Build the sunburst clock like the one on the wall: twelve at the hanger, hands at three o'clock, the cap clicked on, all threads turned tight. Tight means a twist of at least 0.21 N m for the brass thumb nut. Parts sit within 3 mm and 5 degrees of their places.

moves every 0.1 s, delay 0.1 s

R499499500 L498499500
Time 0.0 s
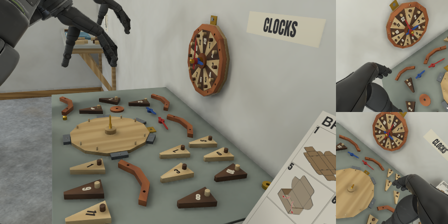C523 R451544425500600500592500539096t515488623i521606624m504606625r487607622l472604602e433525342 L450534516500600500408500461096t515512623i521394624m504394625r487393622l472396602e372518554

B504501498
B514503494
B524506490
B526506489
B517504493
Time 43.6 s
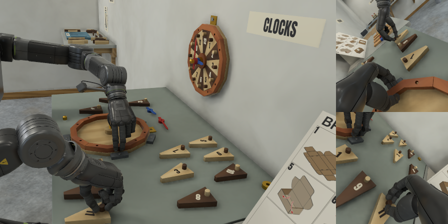C523 R470608366500600500582500557008t515534624i524556626m507556626r490540566l478539559e383570315 L468609431505599488465513593015t515469625i524439625m506439626r490458556l478459551e415563524

Rt500505499i499498499m500498499
Rt501509497i499497498m499496497r500500497l501500497
R500497501t501510497 Lt501493498i499504499m500504499
R500493501t501510497i499495498m499495498r500500497 Lt500499500i500500501m500501500
R500484501m500496499r500500497l501500498 L500499500t500501500i500499500m500499500
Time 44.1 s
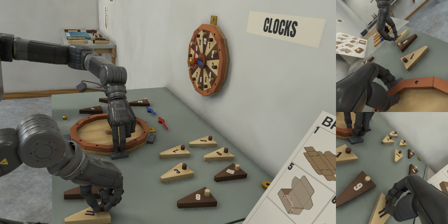C523 R470608366500600500582500557005t515535624i524555625m506554625r490540564l479539557e384570315 L468609431505599488465513593015t515469625i524439625m506439626r490458556l478459551e415563524

R499472501r500500497l500500498 Lt500502500i500498500m500498500
R499464504l500500498e509496500 L499497501t500502500i500498499m500498499
R499462510500499500500r500500497l500500498e513496500 L499494501t500503500i500497500m500497500
R500469524500497499500e520492501 L499486501t500507500i500492500m500492500r500500503l500500502
R501481543500494499500r500501497l500501498e527485501 L500475501t500506500i500493500r500501504l500501503
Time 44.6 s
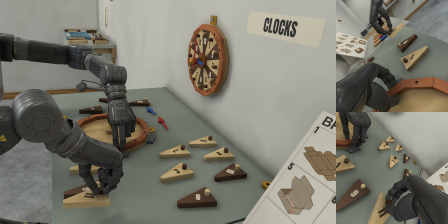C523 R470595367500600500582500557004t515536624i524555625m506554625r490540560l479539554e387568315 L468608431505599488465513593021t515472625i524436625m506436626r490458556l478459551e415563524

R501493558500493499500e533479502 L499465504r500503505l501502506
R501498565501492498500 L497460509500498500500r500501506l500501504
R500499567502492498500r499501499l500501499 L490466523500495501500m500500499l500500502e494476521
R500499567502492498500 L483477541501491501500r500499503l500500502e484479540
R499499568502492498500 L476488557502488501500r500500502e475484552
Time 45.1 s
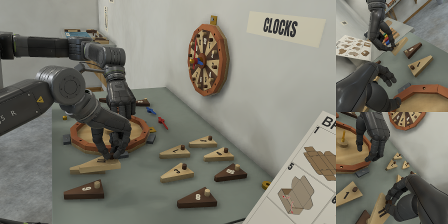C523 R471591394503600501575497566004t515536624i524555625m506554625r490541557l479541552e404557317 L467593434505599488463513592034t515478625i524429625m506429626r490460564l478460556e415554529

R500498567502492498500i499494498r500502499l500501499 L474494564502487501500e468488554
R500499566502492498500 L473495565502487502500l500500502e462490554
R501499565502492497500 L473496565502487502500r500500501e459492549
R500499565502492497500 L473496565503486502500t500499500e455493546
R500498566502492498500 L473495565503486502500e451494542
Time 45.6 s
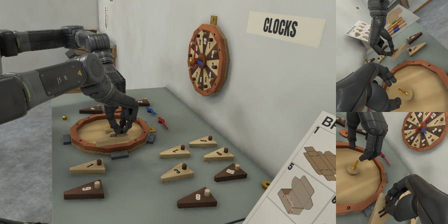C523 R472591427505600504565494576004t515536624i524554625m506554625r490543556l478542551e430540332 L455589465506600493443509582034t515478625i524429625m506430625r490460566l478460559e398548555

R500499567502493498500 L472495566502486502500l501501500e446496539
R501499566502493498500 L473495566502487502500e444498534
R501499565502492498500 L473496566502487503500e442498529
R501498565503492498500 L473495565502486503500
R500501558503493498500 L473496564502486503500
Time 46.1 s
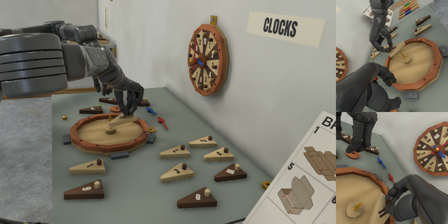C523 R472591460507599507554490584004t515536624i524554625m506554625r490543556l478542551e449530359 L441587498504600497425505566033t515477625i524429625m506430625r490460566l479461559e370546574

R500506544502495499500 L474496562502487502500
R501510527501497499500 L478496552502489502500
R501514511 L485496535501492502500
R501513501501499499500 L492497518
L497498506
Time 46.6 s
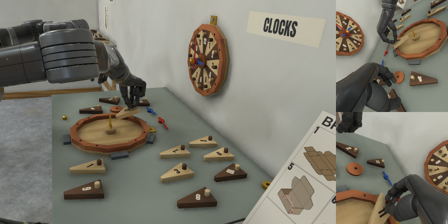C523 R472595481508599510546487588004t515536624i524554625m506554625r490543556l478542551e456531377 L430586526501600500413501549033t515477625i524429625m506430625r490460566l479461559e344547581

R500501498 L499499501
hold
L499499499500499500500
hold
hold
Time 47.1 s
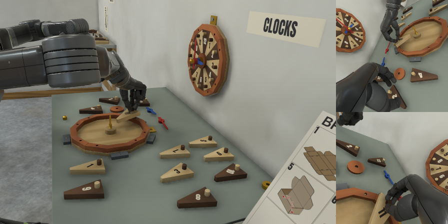C523 R473597480509599511546487588004t515536624i524554625m506554625r490543556l478542551e457533377 L429586528500600500412500548033t515477625i524429625m506430625r490460566l479461559e342547581

hold
L500499499
R500499498
R500499497
R500499497
hold
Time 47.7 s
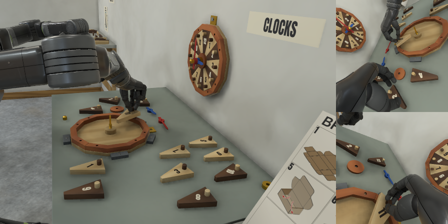C523 R473597480509599511546487588004t515536624i524554625m506554625r490543556l478542551e457533377 L429586528500600500412500548033t515477625i524429625m506430625r490460566l479461559e343547581

hold
R500499498501502501500
R501501498501503501500
R500504498
R499507498
R498507498
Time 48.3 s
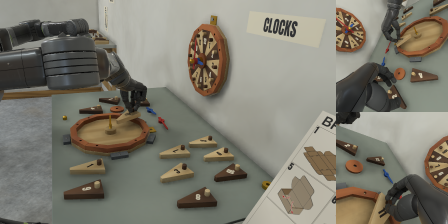C523 R473598479508599511548486587004t515536624i524554625m506554625r490543556l478542551e457534376 L429586528500600500412500548033t515477625i524429625m506430625r490460566l479461559e343547581

R498506497500500501500
R497503496499500501500
R496502495498500502500
R497500496497500502500
R498500497
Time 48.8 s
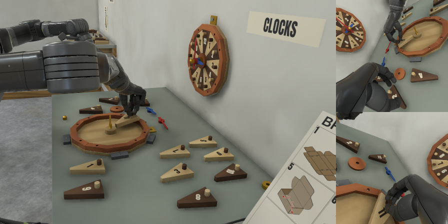C523 R472601478506599510548488587004t515536624i524554625m506554625r490543556l478542551e457535376 L429586528500600500412500548033t515477625i524429625m506430625r490460566l479461559e343547581

R499503499497500502500
R500507500496500503500e501495508
R501510501495500504500
R501509501495500504500
R500507500
